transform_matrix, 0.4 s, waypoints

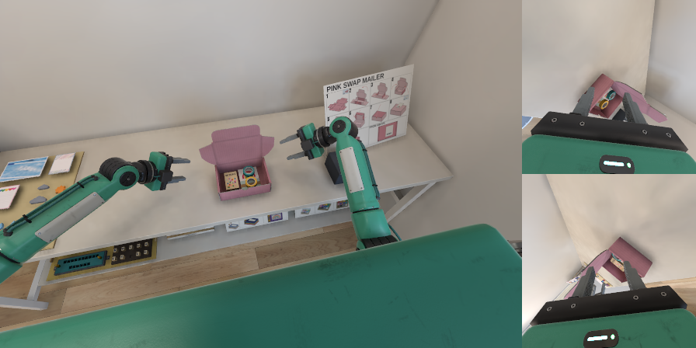R 632 -221 933, 32 72 -62, -66 -30 -69, 54. L 617 152 932, 43 -61 -67, 52 -44 73, 54. Base. Head -12 55. Camera 125 -15 1547, 56 -12 -82, -21 -98 0
right matrix: 0.681 -0.659 0.320 0.632 -0.627 -0.298 0.720 -0.221 -0.379 -0.690 -0.616 0.933; gripper: 0.054
left matrix: 0.738 0.522 0.428 0.617 0.663 -0.440 -0.605 0.152 -0.127 0.730 -0.671 0.932; gripper: 0.054
base: 0.000 0.000 0.000
head: -0.209 0.959

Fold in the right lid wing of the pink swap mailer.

right matrix: 0.348 -0.931 0.109 0.655 -0.511 -0.091 0.855 -0.218 -0.786 -0.353 -0.508 0.937
left matrix: 0.738 0.522 0.428 0.617 0.663 -0.440 -0.606 0.152 -0.128 0.731 -0.670 0.932
